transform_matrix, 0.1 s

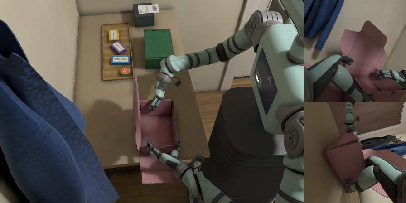R 463 -103 894, 53 37 -76, 5 89 46, 25, tips 12 19 104, 18 56 106, 3 58 105. L 413 89 927, 10 -97 -23, -98 -6 -18, 81, tips 16 20 98, 18 -99 99, 3 -99 100. Base. Camera 457 596 1881, 0 -59 -80, -100 1 -1
right matrix: -0.846 0.053 0.531 0.463 0.286 0.886 0.366 -0.103 -0.450 0.461 -0.764 0.894; gripper: 0.025; thumb: 0.012 0.019 0.104; index: 0.018 0.056 0.106; middle: 0.003 0.058 0.105
left matrix: -0.162 -0.982 0.097 0.413 -0.241 -0.056 -0.969 0.089 0.957 -0.181 -0.228 0.927; gripper: 0.081; thumb: 0.016 0.020 0.098; index: 0.018 -0.099 0.099; middle: 0.003 -0.099 0.100
base: 0.000 0.000 0.000

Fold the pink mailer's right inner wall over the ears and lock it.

right matrix: -0.836 0.054 0.546 0.463 0.272 0.905 0.327 -0.105 -0.476 0.423 -0.771 0.892; gripper: 0.019; thumb: 0.013 0.027 0.102; index: 0.018 0.051 0.104; middle: 0.003 0.056 0.104
left matrix: -0.159 -0.983 0.097 0.414 -0.240 -0.057 -0.969 0.089 0.958 -0.177 -0.227 0.926; thumb: 0.017 0.020 0.099; middle: 0.003 -0.097 0.101
